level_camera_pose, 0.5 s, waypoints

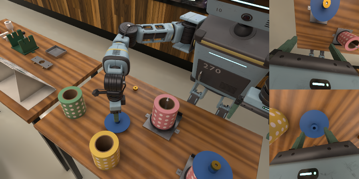R -71 704 516, -1 100 0, -11 0 99, 65. L 378 477 314, 0 100 0, -78 0 62, 110. Base. Camera 793, 2 72 69, 100 -3 0
R482676379499600500489500599065 L594619328500600500422500562110 B500500500

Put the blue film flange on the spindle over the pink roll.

R483689379499600500489500599046
